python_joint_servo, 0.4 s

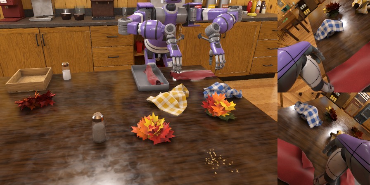R joints 118 39 -90 106 50 -74 72, 593 -101 825, 0 0 -100, 100 0 0, 70, tips 15 4 125, 21 89 126, 4 89 125, -13 90 122. L joints 134 44 -109 107 56 -63 76, 592 142 824, -1 1 -100, -100 -1 1, 70, tips 15 -5 124, 21 -89 126, 4 -89 125, -13 -90 122. Torso joints 295. Base. Camera 1755 -535 1258, -88 16 -44, 18 98 0
right.servo_j([2.067, 0.688, -1.562, 1.843, 0.866, -1.296, 1.253])
right.gripper.move(0.070)
right.move_thumb(0.015, 0.004, 0.125)
right.move_index(0.021, 0.089, 0.126)
right.move_middle(0.004, 0.089, 0.125)
right.move_ring(-0.013, 0.090, 0.122)
left.servo_j([2.330, 0.762, -1.903, 1.867, 0.970, -1.092, 1.326])
left.gripper.move(0.070)
left.move_thumb(0.015, -0.005, 0.124)
left.move_index(0.021, -0.089, 0.126)
left.move_middle(0.004, -0.089, 0.125)
left.move_ring(-0.013, -0.090, 0.122)
torso.move(0.295)
base.move(0.000, 0.000, 0.000)

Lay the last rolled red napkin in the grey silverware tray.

right.servo_j([2.020, 0.727, -1.578, 1.960, 0.799, -1.326, 1.335])
right.move_thumb(0.015, 0.004, 0.124)
right.move_ring(-0.013, 0.089, 0.122)
left.servo_j([2.301, 0.803, -1.927, 1.982, 0.885, -1.118, 1.418])
left.move_thumb(0.015, -0.004, 0.124)
left.move_middle(0.004, -0.090, 0.125)
torso.move(0.300)
